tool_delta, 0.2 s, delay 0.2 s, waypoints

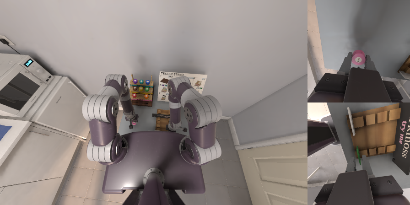R 137 854 218, 0 100 0, 10 0 100, 22. L -174 871 305, 0 100 -1, 100 0 -10, 40. Base. Head 0 60. Camera 923, 0 87 50, 100 0 0

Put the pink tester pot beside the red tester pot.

R500500499500501501500 L562504482500500500494 B499500500
